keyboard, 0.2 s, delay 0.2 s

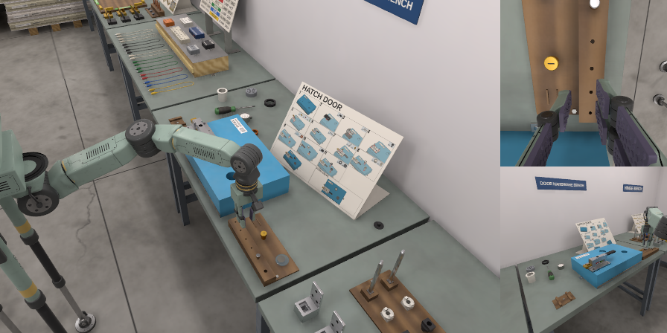R -12 931 795, -1 100 1, -89 0 -45, 27. Base. Camera 1042, 0 67 74, 100 0 0

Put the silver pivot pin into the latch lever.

> d11 f6 s29
